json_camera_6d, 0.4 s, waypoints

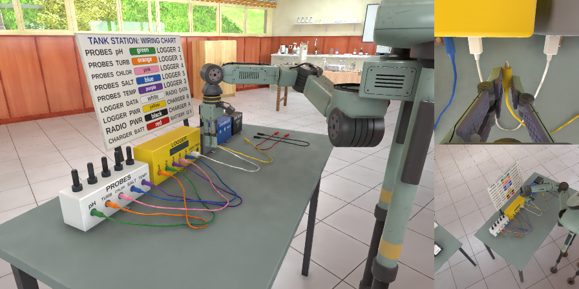R -16 -11 1079, 1 94 34, 46 -31 83, 12. Base. Camera 436, 0 -94 -34
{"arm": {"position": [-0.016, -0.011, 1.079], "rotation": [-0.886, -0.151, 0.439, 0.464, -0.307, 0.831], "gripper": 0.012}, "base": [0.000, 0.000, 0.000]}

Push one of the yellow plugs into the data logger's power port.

{"arm": {"position": [-0.038, 0.014, 1.093], "rotation": [-0.884, -0.157, 0.440, 0.467, -0.300, 0.832], "gripper": 0.000}, "base": [0.000, 0.000, 0.000]}
